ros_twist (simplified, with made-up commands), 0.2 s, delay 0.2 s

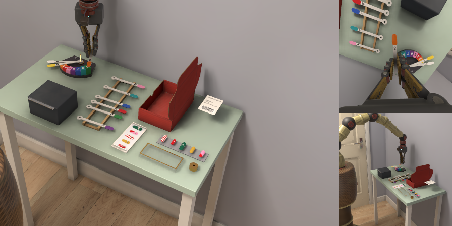R 740 154 124, 1 0 -100, -56 83 -1, 8. Camera -262 -800 1043, 65 39 -66, 57 -82 8

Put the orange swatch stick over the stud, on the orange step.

twist: {linear: {x: -0.028, y: 0.161, z: -0.046}, angular: {x: 0.01, y: 0.03, z: -1.43}}
gripper: {position: 0.000}
